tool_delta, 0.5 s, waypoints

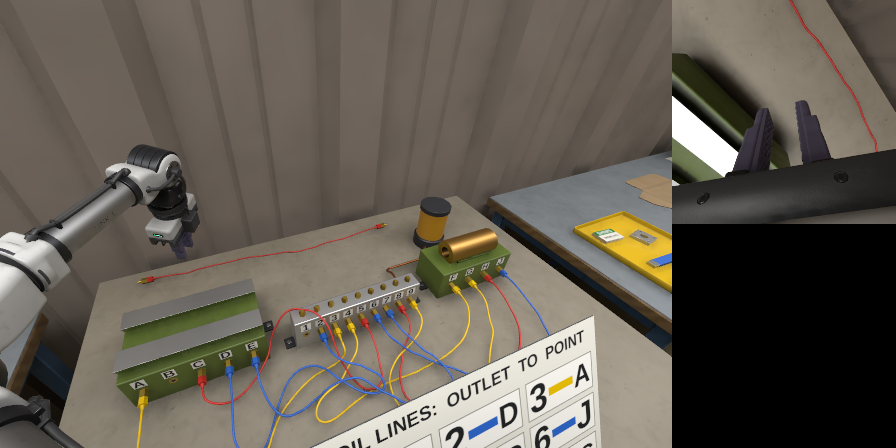R -340 459 510, -13 98 16, 9 -15 98, 23. Base. Camera 629, 0 61 79, 100 0 0

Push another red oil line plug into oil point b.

R625514575500503463500 B500500500
